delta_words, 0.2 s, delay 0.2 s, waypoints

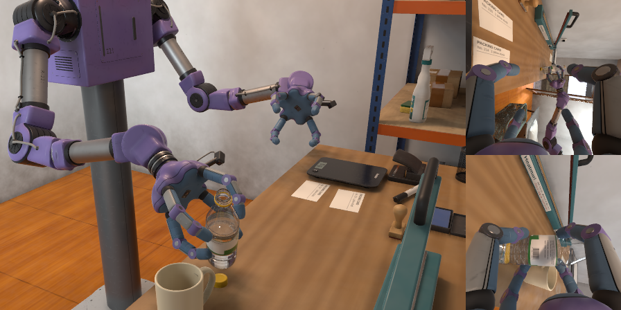R -22 412 697, 62 42 -66, -51 -42 -75, 82, tips 0 -53 178, 51 -1 177, -1 49 177, -50 0 178. L 186 357 1215, -18 26 -95, 66 -68 -31, 132, tips 0 76 179, 75 0 179, 0 -75 179, -75 0 179. Camera 530, 0 35 94, 100 0 0

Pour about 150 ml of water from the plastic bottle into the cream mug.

R left 30 away 4 tipaway 12 ccw 9 tipleft 2 close 14t500508498i489506497m507489497r513495496 L away 1 tipright 1 open 1t500500500i500500500m500499500r499500500
